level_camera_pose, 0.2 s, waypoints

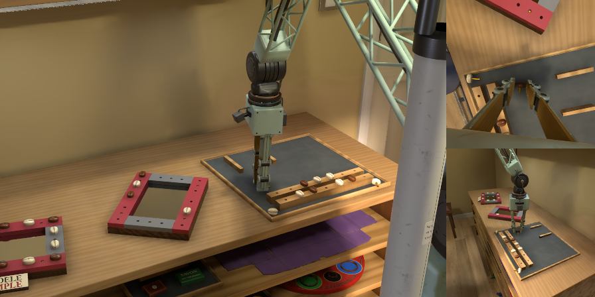R 116 865 1605, 0 100 0, -15 0 99, 34. Camera 1681, 0 43 90, 100 -1 0
R529716651500600500485500599034

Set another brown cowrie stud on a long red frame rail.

R529716651500600500485500599023
